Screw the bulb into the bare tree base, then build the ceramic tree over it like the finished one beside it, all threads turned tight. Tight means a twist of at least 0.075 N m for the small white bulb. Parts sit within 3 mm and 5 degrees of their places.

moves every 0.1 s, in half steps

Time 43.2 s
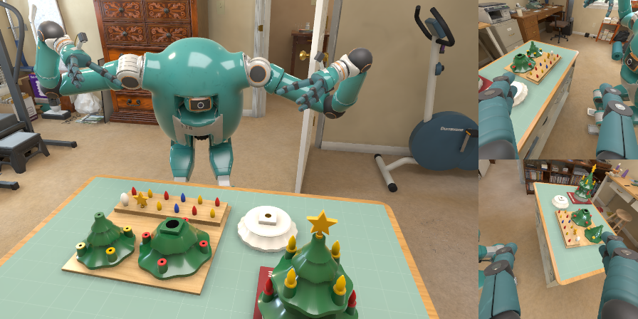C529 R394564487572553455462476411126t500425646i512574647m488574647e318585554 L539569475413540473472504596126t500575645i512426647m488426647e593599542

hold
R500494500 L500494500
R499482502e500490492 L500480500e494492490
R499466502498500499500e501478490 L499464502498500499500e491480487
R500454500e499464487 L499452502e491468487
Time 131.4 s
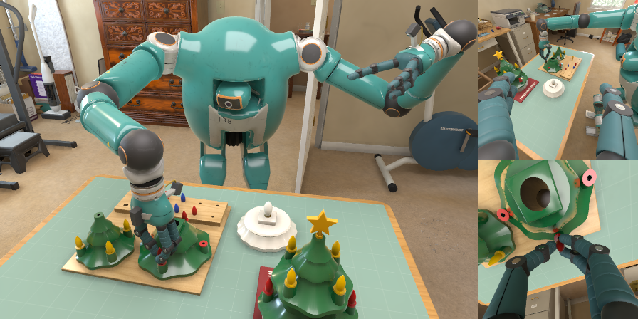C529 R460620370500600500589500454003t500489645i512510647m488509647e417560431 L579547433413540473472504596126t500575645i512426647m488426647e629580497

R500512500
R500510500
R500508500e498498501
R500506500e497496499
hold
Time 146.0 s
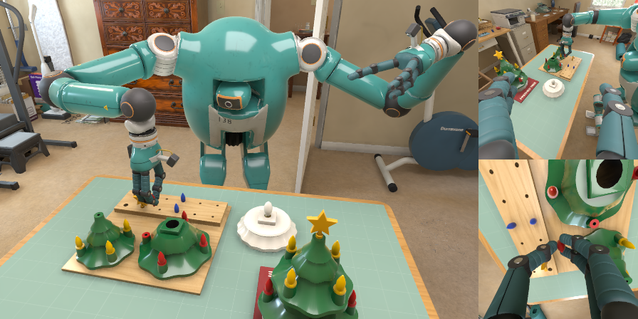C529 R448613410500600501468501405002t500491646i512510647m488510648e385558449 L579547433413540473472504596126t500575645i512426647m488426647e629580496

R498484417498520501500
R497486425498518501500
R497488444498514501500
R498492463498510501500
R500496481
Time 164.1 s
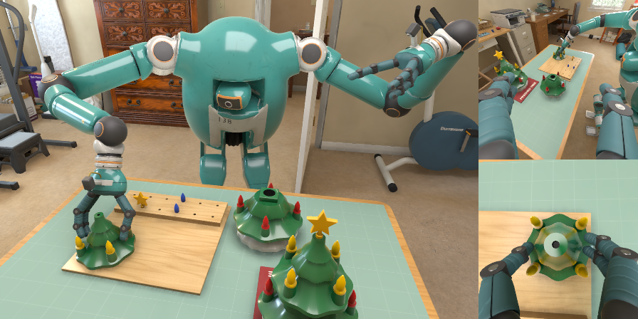C529 R424625389495587450401500510076t500453646i512547647m488546647e371565468 L579547433413540473472504596126t500575645i512426647m488426647e629580496

R500504500i500496500m500496500
Ri500496500m500495500
Rt500502500i500496500
Ri500495500m500495500
Rt500504500i500495500m500495500
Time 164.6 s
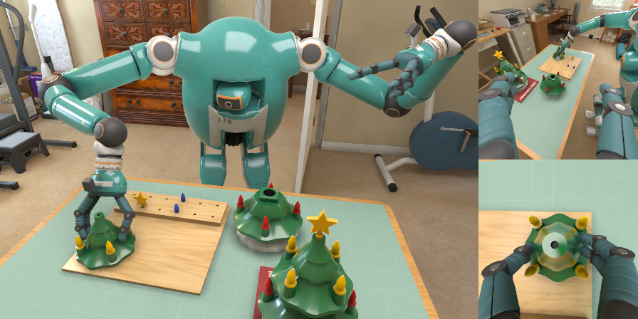C529 R424626389495587450401500510068t500456646i512541647m488541647e371566468 L579547433413540473472504596126t500575645i512426647m488426647e629580496

Rt500499500i500495500m500500499
Ri500500499
Rt500507499i500496499m500495499
Rt500515498i500492499m500490499
Rt500519497i500487498m500486499
R500496500
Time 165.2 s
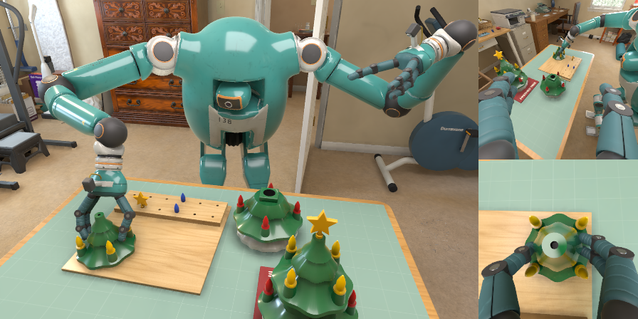C529 R424626389495587450401500510065t500457645i512539646m488540646e371566468 L579547433413540473472504596126t500575645i512426647m488426647e629580496

R500480500t500518497i500486498m500485498
R500458500
R504438501
R509424503501496502500
R528416503500484500500
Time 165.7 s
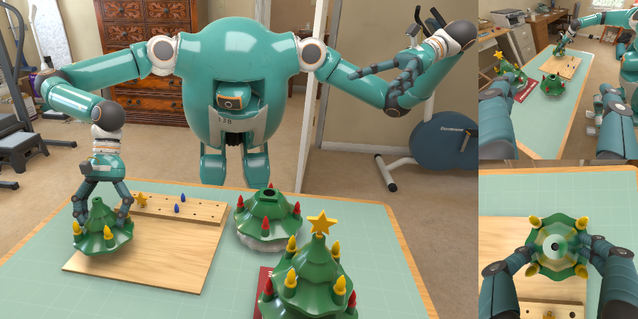C529 R424616390495587450400500510064t500458645i512538646m488539646e370560467 L579547433413540473472504596126t500575645i512426647m488426647e629580496

R546422506500474500500
R558442511500468500500e507478483
R564464511500464500500e509490482
R566480510500464500500e514504479
R566488508500464500500e516512478
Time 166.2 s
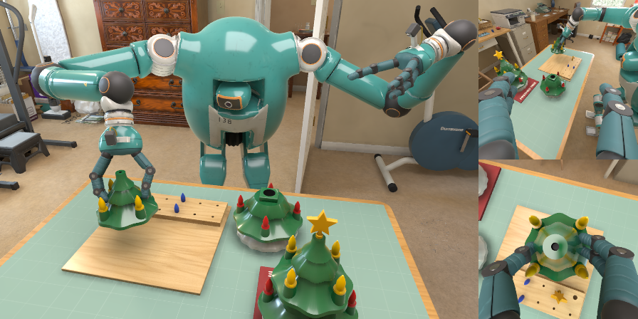C529 R441599392510587451402500479064t500458645i512538646m488539646e373556462 L579547433413540473472504596126t500575645i512426647m488426647e629580496

R564492509500464500500e518512477
R566490508500464500500e521510474
R566492510500464500500
R566492508499464498500
R566492508499462498500
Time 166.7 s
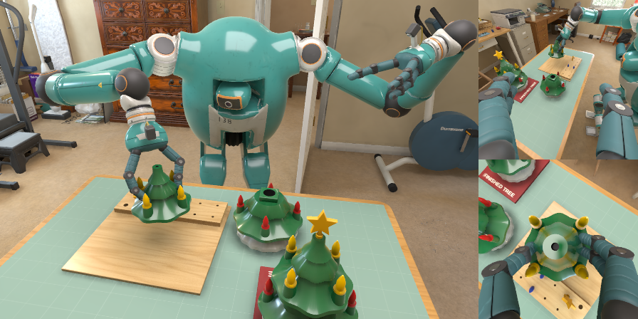C529 R460597395527587458416500446064t500458645i512538646m488539646e379560455 L579547433413540473472504596126t500575645i512426647m488426647e629580496

R564492509500462500500
R566492508500464500500
R566492508500464500500
R566492508499464498500
R566492508499464498500
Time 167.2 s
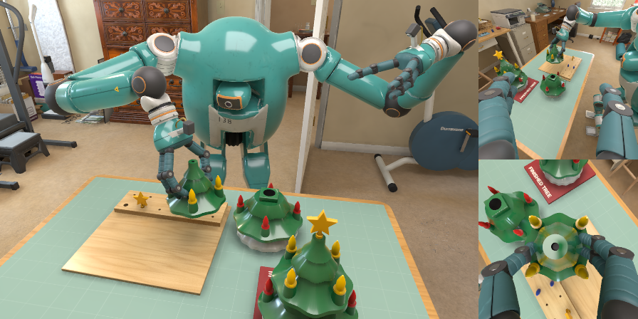C529 R478596397540587470440500420064t500458645i512538646m488539646e389563446 L579547433413540473472504596126t500575645i512426647m488426647e629580496

R566490508500464500500
R566490508500464500500
R566492508500464500500
R566492508500464500500e551496469
R564492509499466498500
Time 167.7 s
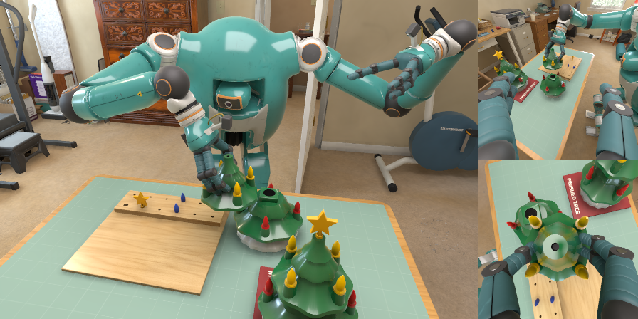C529 R497594400548587486471500404064t500458645i512538646m488539646e403564437 L579547433413540473472504596126t500575645i512426647m488426647e629580496

R559492508499468498500
R546494506500476500500
R530494503500484500500
R513496502
R504498501
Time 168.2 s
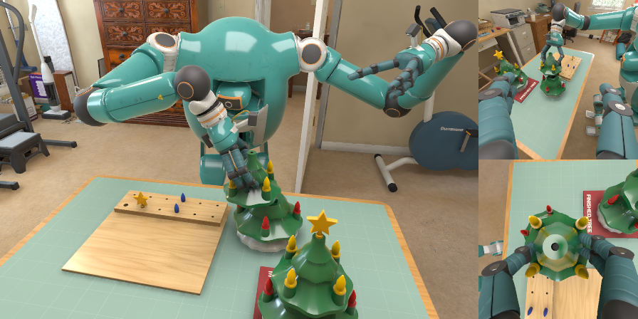C529 R508592401550587496491500400064t500458645i512538646m488539646e413564433 L579547433413540473472504596126t500575645i512426647m488426647e629580496

hold
hold
hold
R513500508500498500500
R528500516501498502500
R543500522
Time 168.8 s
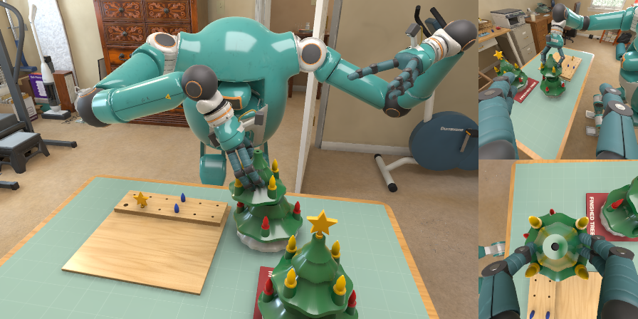C529 R512593403549587496491500400064t500458645i512538646m488539646e415564432 L579547433413540473472504596126t500575645i512426647m488426647e629580496

R546502525499498503500
R536508520501498502500
R520516510
R508516504
R501512502
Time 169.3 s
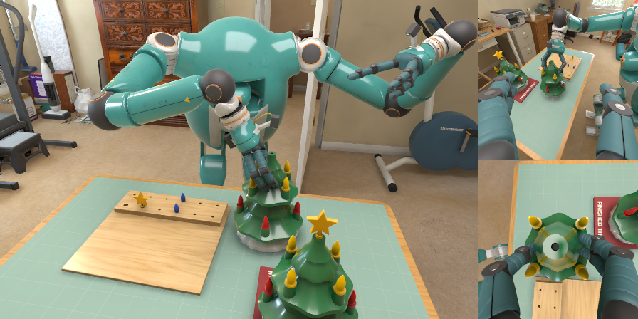C529 R519596407548587497492501400064t500458645i512538646m488539646e422566431 L579547433413540473472504596126t500575645i512426647m488426647e629580496

R500512500
R500512500
R500512500
R498512501
R498510501
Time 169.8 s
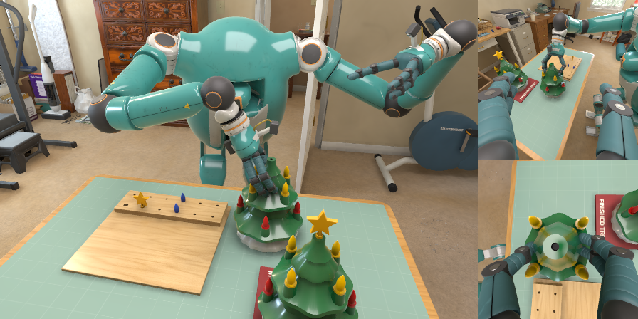C529 R519599407548587497492501400064t500458645i512538646m488539646e421568431 L579547433413540473472504596126t500575645i512426647m488426647e629580496

R500506500
hold
hold
hold
R500502500t500509499i500493499m500492499
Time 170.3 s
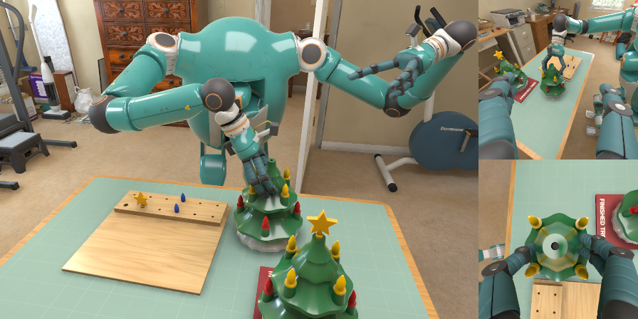C529 R519600407548587497492500400064t500458645i512538646m488539646e421568431 L579547433413540473472504596126t500575645i512426647m488426647e629580496

Rt500501500i500499500m500499500
Rt500499500i500502500m500502500
Rt500498500i500503500m500503500
Rt500497500i500504500m500504500
R500502500t500493500i500509500m500508500
hold
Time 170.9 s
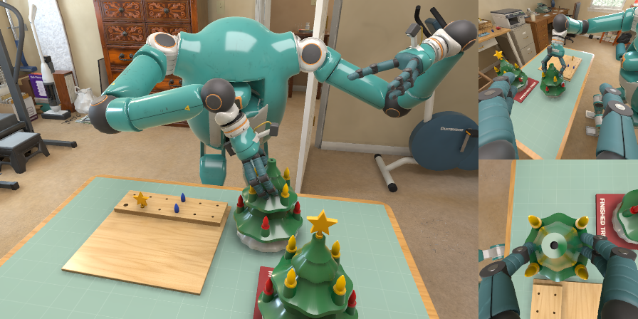C529 R519601407548587497492500400074t500453645i512543647m488544646e421568432 L579547433413540473472504596126t500575645i512426647m488426647e629580496

Rt500497500
R500498500
R500488500
R500474500
R500458500
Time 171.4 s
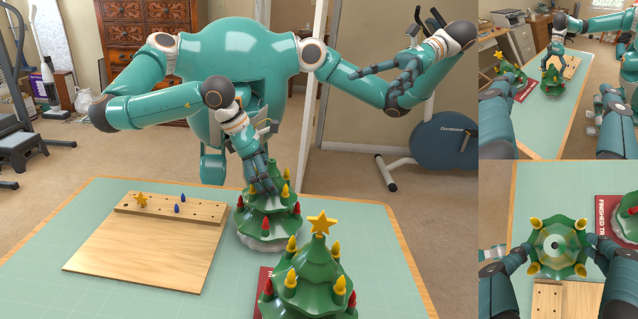C529 R519598407549587497492501400082t500450645i512549646m488549646e421567431 L579547433413540473472504596126t500575645i512426647m488426647e629580496

R496446501t500506500i500496500m500495500
R480448504499500498500t500514500i500488500m500487500
R461464509499502496500i500488500e458480507
R433492513498502494500i500488500m500488500
R411518518499502490500t500511500i500488500m500488500
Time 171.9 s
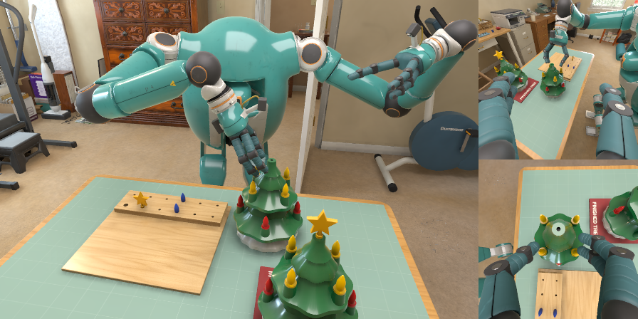C529 R510588409551586495491499400058t500463645i512537647m488537646e413562433 L579547433413540473472504596126t500575645i512426647m488426647e629580496

R403532519499502490500t500511500i500488500m500488500
R403532519499502490500t500512500i500488500m500488500
R406530520499504490500t500502500i500499500m500499500
R406530520499504490500t500505499i500496499m500496499
R403532519499502490500t500503500i500497500m500497500
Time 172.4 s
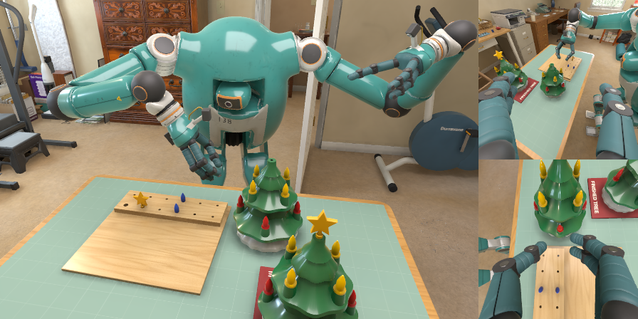C529 R484596414559580492488500401036t500473645i512526646m488526646e384567452 L579547433412540473472504596126t500575645i512426647m488426647e629580496

R403532519499502490500t500505500i500495500
R405530518499502490500i500496500m500496500
R406530520499502490500t500503500m500498500e436462594
R406532520499502490500t500509497i500493498m500493498
R405532518499502490500t500502500i500498500m500499500
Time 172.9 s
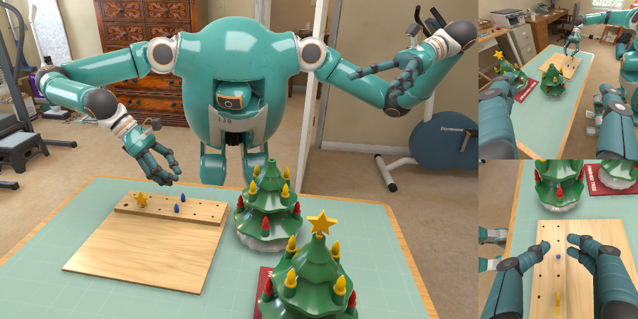C529 R460603419567574490486500401025t500479645i512521646m488521646e365559479 L579547433413540473472504596126t500575645i512426647m488426647e629580497

R403534519499502490500t500506498i500495499m500495499
R403534519499502490500t500496501i500502501m500502501
R409532519499502490500t500496501
R416528519499502492500
R435522515498502494500
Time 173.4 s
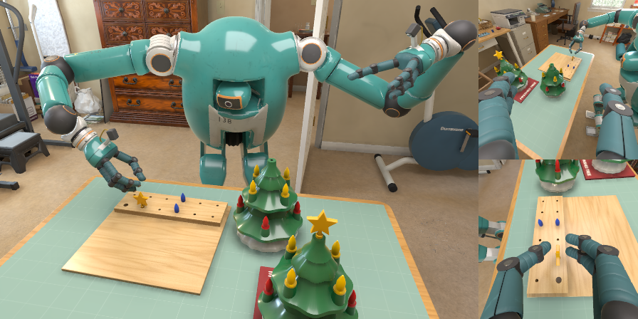C529 R432612425574566487483500401023t500480645i512519646m488519646e359558499 L579547433412540473472504596126t500575645i512426647m488426647e629580497

R457516510499502496500
R478508505
hold
hold
hold
hold
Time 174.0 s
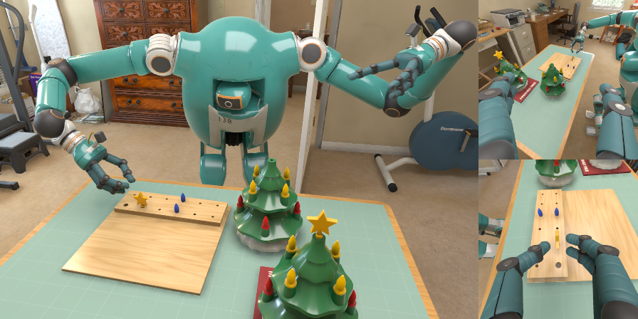C529 R426614426575564486482500402024t500479645i512520646m488520646e358561503 L579547433413540473472504596126t500575645i512426647m488426647e629580497

R504510501
R511520501
R515524499
R516526499
R516528499
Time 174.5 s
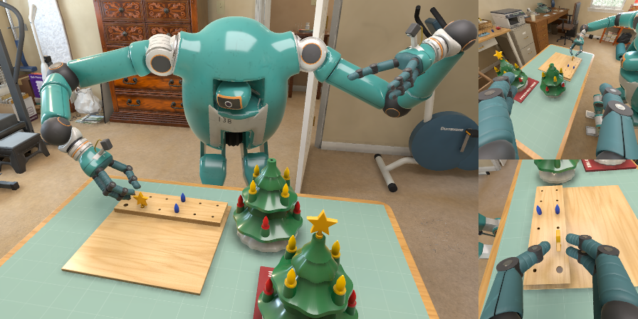C529 R430620426575564486482500402024t500479645i512520646m488520646e359564502 L579547433413540473472504596126t500575645i512426647m488426647e629580497

R518530496
R516526497
R512522498t500504500i500496500m500497500
R506514498m500496500
R504508499t500504500i500496500m500496500
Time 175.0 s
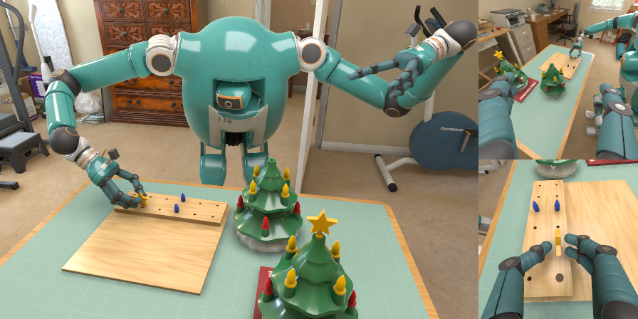C529 R433626425575564486482500402018t500482645i512517646m488517646e361568500 L579547433413540473472504596126t500575645i512426647m488426647e629580497

Rt500504500i500496500m500496500
Rt500504500i500496500m500496500
Rt500504500i500496500m500496500
Rt500504500i500495500m500496500
Rt500504500i500495500m500496500
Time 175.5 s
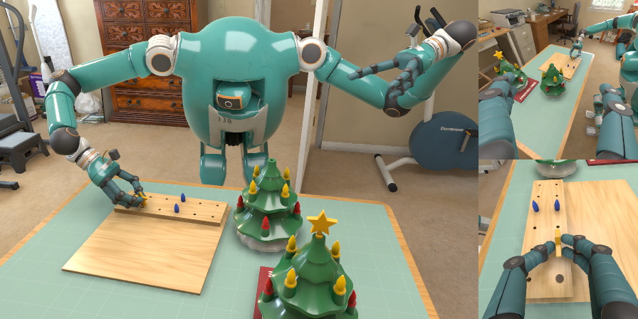C529 R433626425575564486482500402007t500488645i512511647m488512646e361569500 L579547433413540473472504596126t500575645i512426647m488426647e629580497

Rt500504500i500495500m500496500
Rt500499500i500500499m500498500
Rt500503499i500498499m500498499
R500498500t500507497i500496498m500496498
R500486500t500510496i500494498m500495498
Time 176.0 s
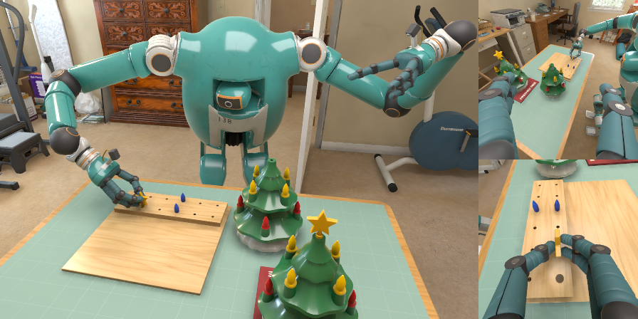C529 R433625425575564486482500402004t500489645i512510646m488510646e361569500 L579547433413540473472504596126t500575645i512426647m488426647e629580497

R500470500t500508496
R502448499t500508497i500493498m500494498e491462499
R504426499e491448497
R512408498i500493497e492440494
R520398498e495442491
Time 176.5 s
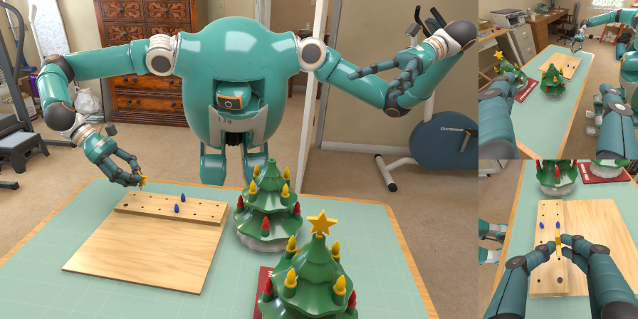C529 R434606425575565486482500402004t500489645i512510646m488510647e358557499 L579547433413540473472504596126t500575645i512426647m488426647e629580496

R534398495e499446484
R548402493e503444472
R565414487
R577428483499498498500
R567450487e519446450
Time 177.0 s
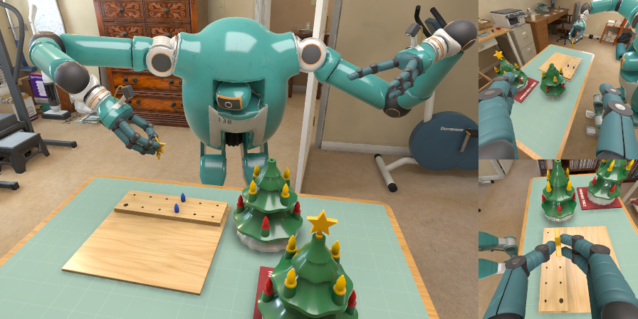C529 R451583422575565487483499401004t500489645i512510646m488510647e361539490 L579547433413540473472504596126t500575645i512426647m488426647e629580496

R553470489e512490460
R549478488e509534457
R558480485e514560445 Le500500500
R580480482e529584421
R598480478500502500500e548582402
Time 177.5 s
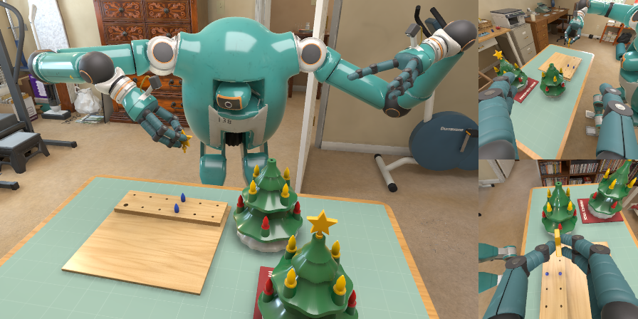C529 R469577418575565487483500401004t500489645i512510646m488510647e366549474 L579547433413540473472504596126t500575645i512426647m488426647e629580496

R606480476e563556397
R606484478498500501500
R603486479
R592486480
R568488484
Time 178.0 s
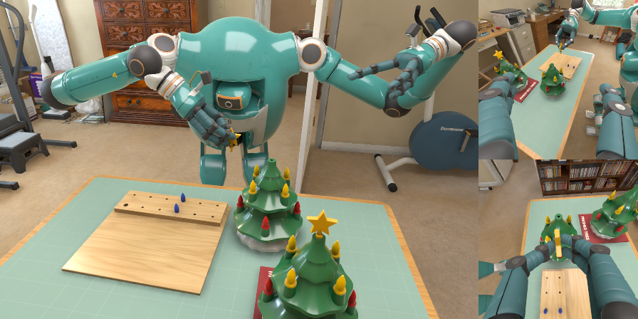C529 R497573412574565486483499401004t500489645i512510646m488510647e386559448 L579547433413540473472504596126t500575645i512426647m488426647e629580496

R543492490
R520496496
hold
hold
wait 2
R516502497501502502500
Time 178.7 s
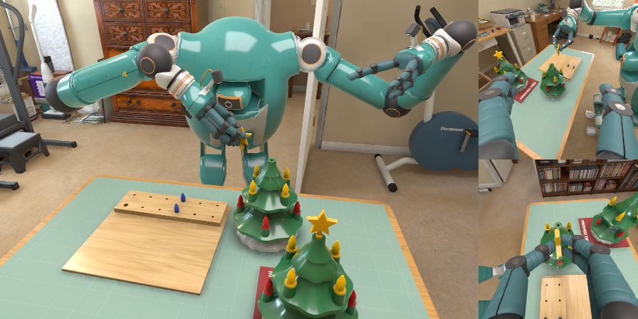C529 R500573411574565486483498402004t500489645i512510646m488510647e391560444 L579547433413540473472504596126t500575645i512426647m488426647e629580496

R532502494
R544500492500502500500
R549500490500504500500
R549500490501504502500
R547502491
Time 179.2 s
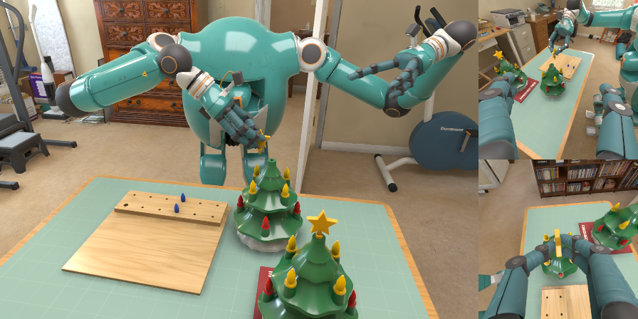C529 R512573409573566484480498402004t500489645i512510646m488510647e401560437 L579547433413540473472504596126t500575645i512426647m488426647e629580496

R535506493500502500500i500494498m500493497
R522510495
R510512497500502500500
R504510499
R500510500
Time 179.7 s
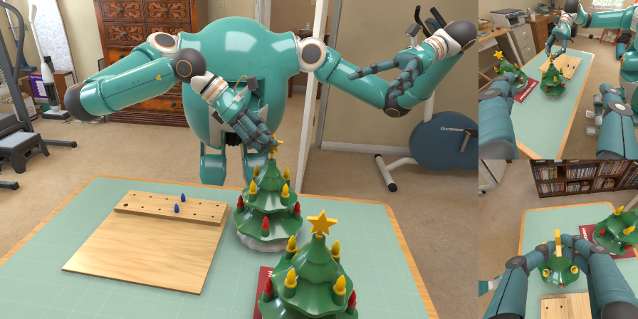C529 R518575408573567483479498402004t500489645i512510647m488510646e407562435 L579547433413540473472504596126t500575645i512426647m488426647e629580496

R500510500
R500512500
R500512500
R500508500
R500504500
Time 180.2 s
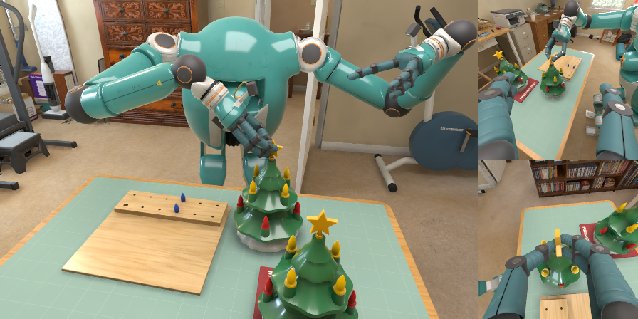C529 R518578408573567483479498402004t500489645i512510647m488510646e406563435 L579547433413540473472504596126t500575645i512426647m488426647e629580496

hold
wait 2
R500502500t500504498i500497499m500497499
Rt500499500i500499500m500499500
Rt500498500i500502500m500502500
Rt500498500i500503500m500503500
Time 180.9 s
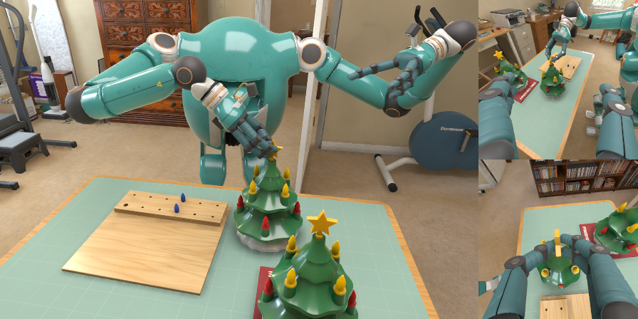C529 R518579408573567483479498402005t500488646i512510647m488510647e406564436 L579547433413540473472504596126t500575645i512426647m488426647e629580496

R500502500t500497500i500504500m500504500
R498500501t500493500i500508500m500508500
R496496501t500490500i500510500m500510500
R494488502
R487474504t500495500
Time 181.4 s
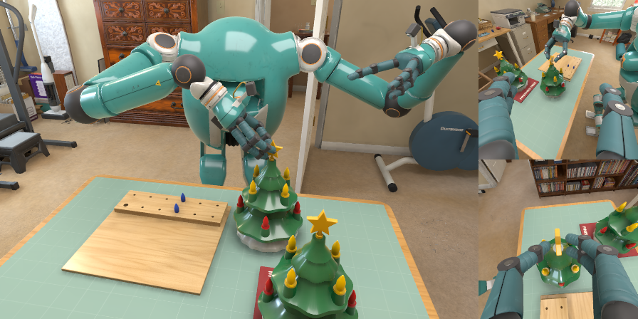C529 R517578408573567483479498402025t500478646i512520647m488521647e406563436 L579547433413540473472504596126t500575645i512426647m488426647e629580496

R475460506t500497500i500503500m500503500
R459446509t500490500i500510500m500510500
R446438514t500485500i500516500m500516500
R438434516e451454522
R436438517t500492500
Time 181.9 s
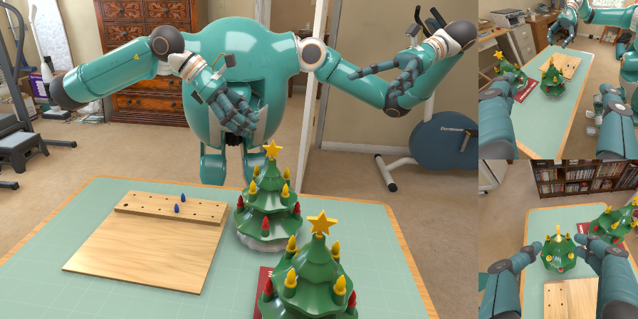C529 R505563411573567483479498402053t500464646i512535647m488535647e396554439 L579547433413540473472504596126t500575645i512426647m488426647e629580496

R447452513m500503500
R465468509m500501500
R484484503
hold
hold
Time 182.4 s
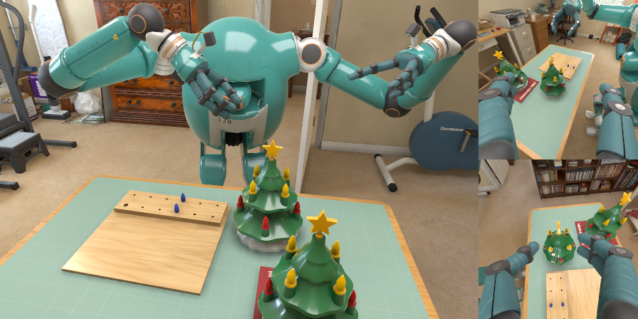C529 R496555413573567483479499402060t500461646i512538647m488538647e390550443 L579547433413540473472504596126t500575645i512426647m488426647e629580496

hold
hold
hold
hold
hold
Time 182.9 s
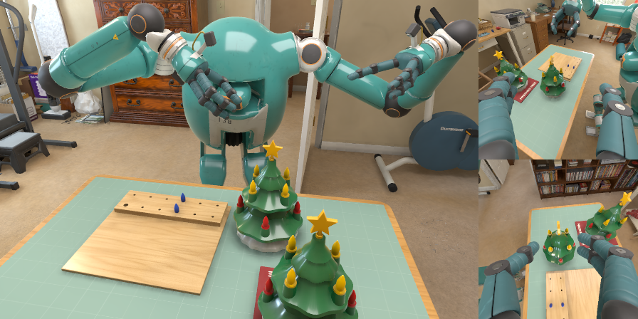C529 R496555413573567483479499402060t500461646i512538647m488538647e390550443 L579547433413540473472504596126t500575645i512426647m488426647e629580496

hold
hold
hold
hold
hold
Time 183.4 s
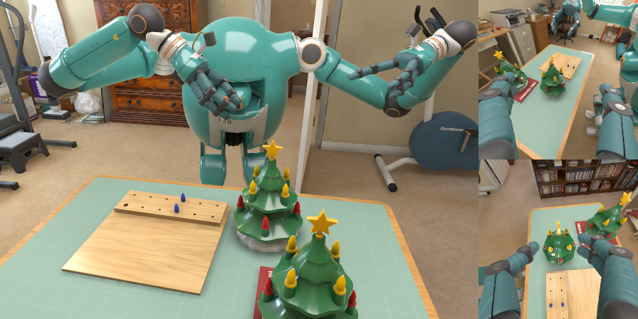C529 R496555413573567483479499402060t500461646i512538647m488538647e390550443 L579547433413540473472504596126t500575645i512426647m488426647e629580496

done
